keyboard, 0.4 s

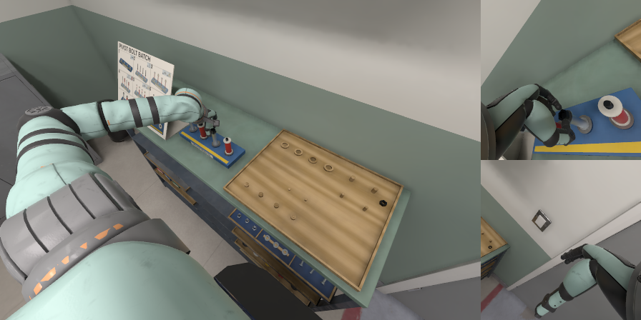R 506 73 -24, 0 100 0, 64 0 76, 81, tips 13 -10 103, 18 89 104, 3 90 105. L -130 488 541, 0 100 -1, -21 -1 -98, 13, tips 14 -21 90, 14 -57 92, 5 -36 62. Base. Head 40 47. Camera 581, -4 77 63, 100 6 0

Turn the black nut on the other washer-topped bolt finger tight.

L> x9 thumb 1 -5 0 index 2 9 0
